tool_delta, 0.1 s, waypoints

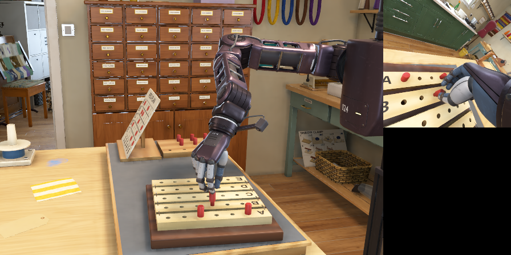R 52 357 813, 0 100 0, -59 0 -81, 15, tips 13 26 104, 20 52 105, 4 53 105, -8 35 49, -18 35 44. Base. Camera 480, 0 27 96, 100 -2 0

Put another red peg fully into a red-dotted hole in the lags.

R500500500500500500499t500502500i500498500m501498500r500499505l501497504 B500500500
